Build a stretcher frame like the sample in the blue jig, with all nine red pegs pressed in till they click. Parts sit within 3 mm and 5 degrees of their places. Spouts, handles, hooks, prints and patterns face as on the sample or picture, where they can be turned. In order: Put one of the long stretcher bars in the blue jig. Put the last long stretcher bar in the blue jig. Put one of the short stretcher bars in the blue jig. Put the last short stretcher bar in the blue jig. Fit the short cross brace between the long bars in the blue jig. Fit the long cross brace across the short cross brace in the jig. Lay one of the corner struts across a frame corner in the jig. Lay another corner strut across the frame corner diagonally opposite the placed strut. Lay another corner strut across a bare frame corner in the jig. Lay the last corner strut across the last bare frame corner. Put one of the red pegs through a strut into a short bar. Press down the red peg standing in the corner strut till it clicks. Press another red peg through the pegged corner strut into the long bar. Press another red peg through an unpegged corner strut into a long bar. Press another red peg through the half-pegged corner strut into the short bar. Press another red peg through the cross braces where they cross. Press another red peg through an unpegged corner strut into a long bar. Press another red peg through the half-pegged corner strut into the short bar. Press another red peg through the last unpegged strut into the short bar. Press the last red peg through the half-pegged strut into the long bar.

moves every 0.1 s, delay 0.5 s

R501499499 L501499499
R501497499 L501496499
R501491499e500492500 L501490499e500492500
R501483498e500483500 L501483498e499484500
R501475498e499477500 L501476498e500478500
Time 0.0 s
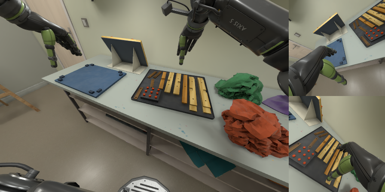C542 R542541362500600500520500598096t515488623i521606624m504606625r487607622l472604602e586524286 L428535341499600499479499402096t515512623i521394624m504394625r487393622l472396602e382515259 E512541

R501472498e497476500 L501472499e502476500
R500474499e497478500 L501474499e501478500
R500479499e499480500 L501478498e500480500
R501481499e500481500 L501480498e499481500
R501479499e500480500 L501479499e499480500
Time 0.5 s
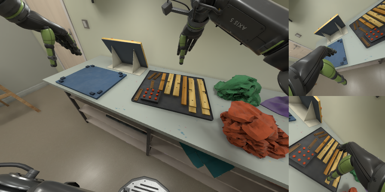C542 R542541361500600500520500598096t515488623i521606624m504606625r487607622l472604602e586524286 L428535341500600499479499402096t515512623i521394624m504394625r487393622l472396602e382516259 E512541

R501478499e500479500 L501478499e499479500
R501477498e500478500 L501477499e500479500
R501481498e501481500 L501480498e499481500
R501486498e502485501 L501486498e497486500
R501494499
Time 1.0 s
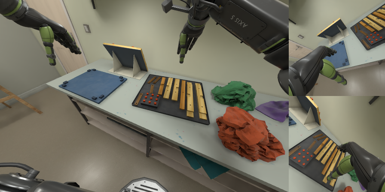C542 R542539362500600500520500598096t515488623i521606624m504606625r487607622l472604602e585524285 L428533341500600499479499402096t515512623i521394624m504394625r487393622l472396602e383515259 E512541

hold
hold
hold
hold
B501501501
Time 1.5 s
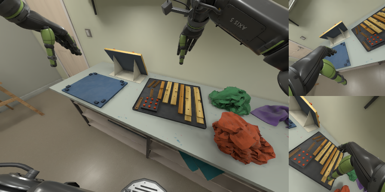C542 R542541361500600500520500598096t515488623i521606624m504606625r487607622l472604602e586524286 L428535341499600499479499402096t515512623i521394624m504394625r487393622l472396602e382515259 E512541

B505503506
B512508514
B520515523
B527521531
B534526539
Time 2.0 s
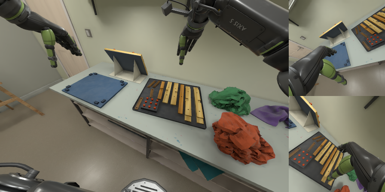C542 R542541361500600500520500598096t515488623i521606624m504606625r487607622l472604602e586524286 L428535340500600499479499402096t515512623i521394624m504394625r487393622l472396602e382515259 E512541

B540530547
B545534553
B548538558
L499499499 B551541561
B553542564
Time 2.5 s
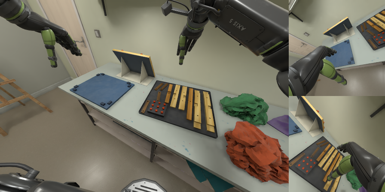C541 R542541362500600500520500598096t515488623i521606624m504606625r487607622l472604602e587524283 L428535341499600499479499402096t515512623i521394624m504394625r487393622l472396602e383515260 E512541

B555543566
B555544567
B555544566
B553542563
B550539560
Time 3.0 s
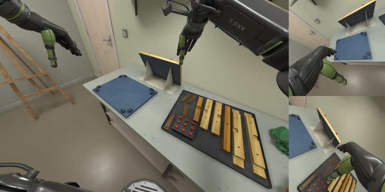C542 R542541362500600500520500598096t515488623i521606624m504606625r487607622l472604602e588524280 L428535341499600499479499402096t515512623i521394624m504394625r487393622l472396602e384515259 E512541

B546536555
B541532550
B536528543
B530523536
B524517527
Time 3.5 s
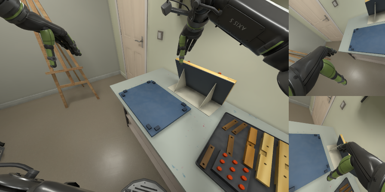C542 R542541361500600499520500598096t515488623i521606624m504606625r487607622l472604602e589523280 L428535340500600499479499402096t515512623i521394624m504394625r487393622l472396602e384515257 E512541

B517512519
B509506510
hold
hold
hold
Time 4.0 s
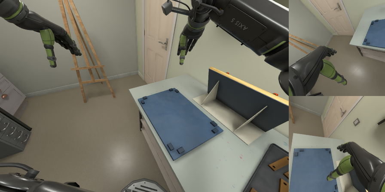C542 R542541361501600500520500598096t515488623i521606624m504606625r487607622l472604602e588523282 L428535340500600499479499402096t515512623i521394624m504394625r487393622l472396602e383515257 E512541

hold
hold
hold
hold
hold
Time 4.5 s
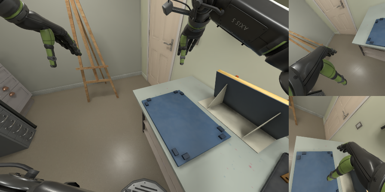C542 R543541361500600500520500598096t515488623i521606624m504606625r487607622l472604602e586524285 L428534340499600499479499402096t515512623i521394624m504394625r487393622l472396602e382515259 E512541

hold
hold
E492501
E469502
E436504
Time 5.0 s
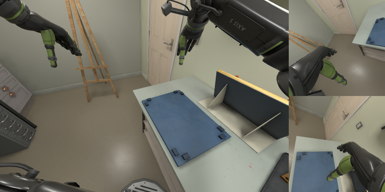C542 R542541361500600500520500598096t515488623i521606624m504606625r487607622l472604602e586524285 L428535340500600499479499402096t515512623i521394624m504394625r487393622l472396602e382515259 E512541

E403507
E378509
E368509
E374509
E396507
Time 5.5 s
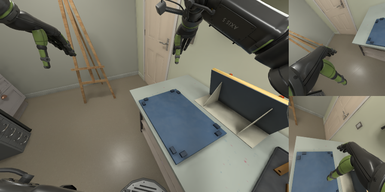C542 R533541364500600500513500599096t515488623i521606624m504606625r487607622l472604602e582523291 L420535336500600499486499401096t515512623i521394624m504394625r487393622l472396602e380515251 E508542

E430505
hold
hold
hold
hold
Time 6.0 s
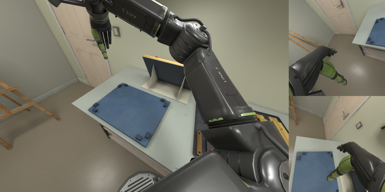C544 R446540357500600500452500588096t515488623i521606624m504606625r487607622l472604602e528522327 L372534268500600499547499412096t515512623i521394624m504394625r487393622l472396602e389514176 E472544

hold
hold
hold
hold
R502500499499500501500
R502502498497500502500
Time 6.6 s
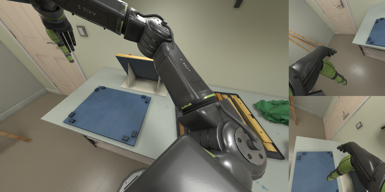C545 R423540345500600500437500578096t515488623i521606624m504606625r487607622l472604602e509522330 L366533244500600499562499422096t515512623i521394624m504394625r487393622l472396602e400514156 E462545

R502503497494500503500
R502504496492500504500e506502504
R503505494489500505500e509502505
R504505493487500506500e511504506
R504506491485501507500e512506507
R504505489483502508500e514507508
R506503488480502509500e516508509
R507501487478503510500e519509510
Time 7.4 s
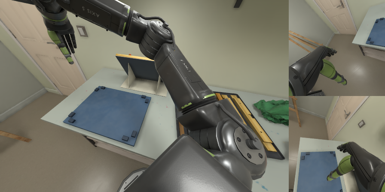C545 R423541344497600492437504578096t515488623i521606624m504606625r487607622l472604602e511524332 L366533244500600499562499422096t515512623i521394624m504394625r487393622l472396602e400514156 E462545

R508499486475504510500e521511510
R510496485472505510500e523510509
R512492486470505510500e526511508
R514488486468506509500e525514508
R516484488465507509500e528514507
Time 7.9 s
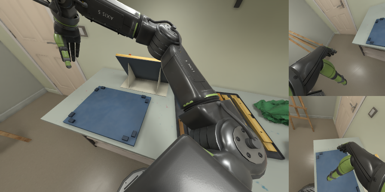C545 R424544337483592464437518576096t515488623i521606624m504606625r487607622l472604602e519526336 L366533244500600499562499422096t515512623i521394624m504394625r487393622l472396602e400514156 E462545

R518480491463509509500e531514506
R520477495460510508500e534514504
R523473500458510507500e532515503
R525471506456510506500e533516501
R527469512454510505500e534516499
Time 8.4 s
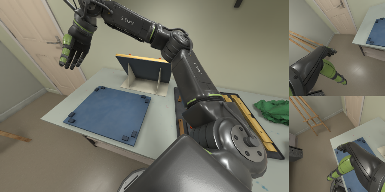C545 R428540328464558427439545565096t515488623i521606624m504606625r487607622l472604602e532533341 L366533244501600499562499422096t515512623i521394624m504394625r487393622l472396602e400514156 E462545

R529471518453510504500e537515496
R531473524451511503500e539513493
R533477530449510502500e538514491
R536481535448509502500e537514489
R537488540448509502500e538513486
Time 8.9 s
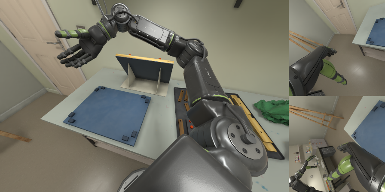C545 R437525326445489417440574530096t515488623i521606624m504606625r487607622l472604602e549540343 L366533244501600499562499422096t515512623i521394624m504394625r487393622l472396602e399514156 E462545

R538496542447509502500e538510483
R539504542446508502500e537510481
R540512540446507502500e535509479
R540520538446506502500e534507477
R540527533446506502500e533504475
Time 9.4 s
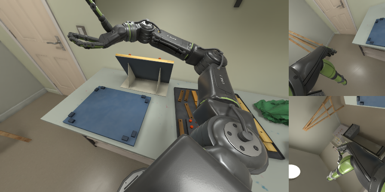C545 R453509343435430470437572471096t515488623i521606624m504606625r487607622l472604602e569548339 L366533244500600499562499422096t515512623i521394624m504394625r487393622l472396602e399514156 E462545

R540533528447506503500
R541540523447507504500
R542546519448508504500
R544551515449509504500
R549557513449511505500
